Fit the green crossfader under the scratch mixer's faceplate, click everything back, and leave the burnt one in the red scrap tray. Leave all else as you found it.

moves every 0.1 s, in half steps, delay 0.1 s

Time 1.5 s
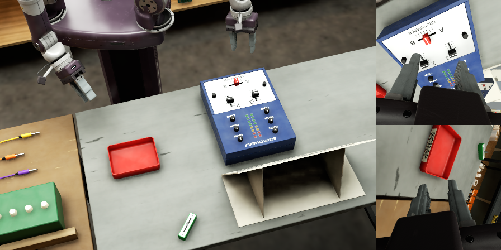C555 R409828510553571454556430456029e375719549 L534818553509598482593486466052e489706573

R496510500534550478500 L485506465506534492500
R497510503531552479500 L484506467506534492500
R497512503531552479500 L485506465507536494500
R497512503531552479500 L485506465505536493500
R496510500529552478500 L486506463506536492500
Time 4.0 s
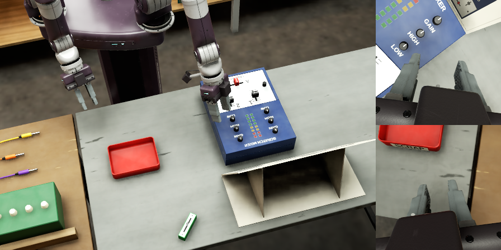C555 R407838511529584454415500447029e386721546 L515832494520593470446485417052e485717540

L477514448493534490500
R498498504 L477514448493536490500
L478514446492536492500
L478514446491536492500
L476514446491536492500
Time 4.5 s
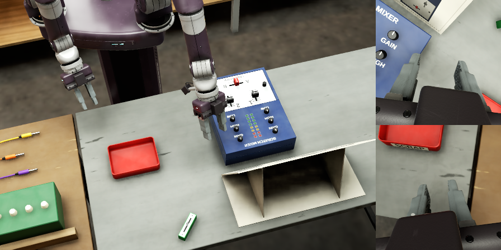C555 R407838511529584454415500447029e386721546 L510836479516590459421487440052e485722531

L477514444491534492500
L477516444491534492500
L477516444488536493500
L478518446488532493500
L480524452491528492500
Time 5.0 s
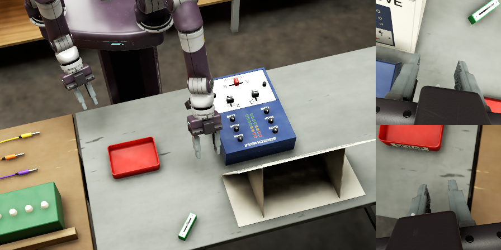C555 R407838511529584454415500447029e386721546 L504841463507585448405490471052e486730523

L481528454491528492500
L481528454490528493500
L482528453490528493500
L480530452487528494500
L481528454487526494500
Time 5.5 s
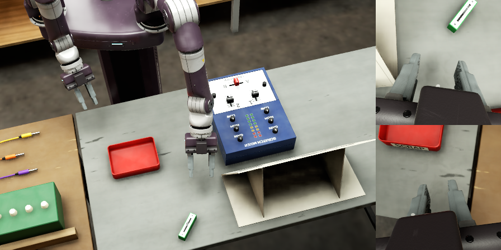C555 R407838511529584454415500447029e386721546 L498851447497580440400497501052e487744513

L482526457489524495500
L485520465491520496500
L490514478494514499500
L494504489496508500500
hold
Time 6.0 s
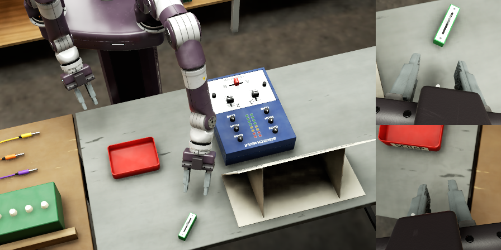C555 R407838511529584454415500447029e386721546 L495856439489576436401499517052e487753509

hold
hold
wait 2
R497498503 L498496504
hold
hold
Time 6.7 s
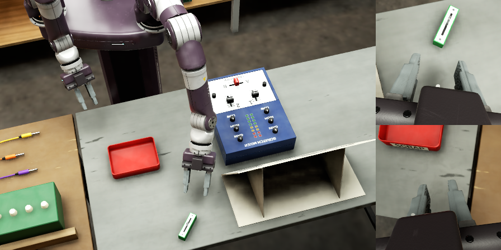C555 R406838511529584454415500447029e386721546 L495856439489576436402500517052e488753509

hold
L495500487501506498495
L488504468503512499500
L481510444504520500500
L478514427507528499500
L478524427508526497500
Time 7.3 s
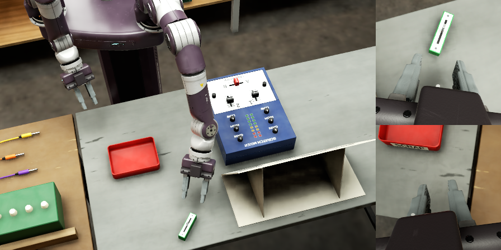C555 R406838511529584454415500447029e386721546 L492858430481578440404500529047e487762505

L480534437509520495500
R498498504 L484532456506512496500
L489524475503506497500
L490514487
L494508493
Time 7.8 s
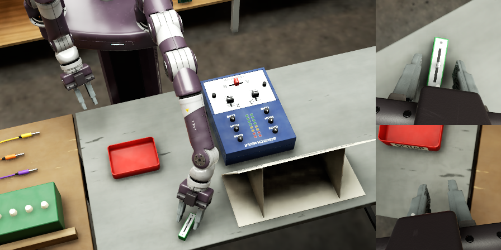C555 R406838511529584454415500447029e386721546 L488866417476582448409500542047e484780502

hold
hold
hold
L499498502500500500460
L499498502500500500460
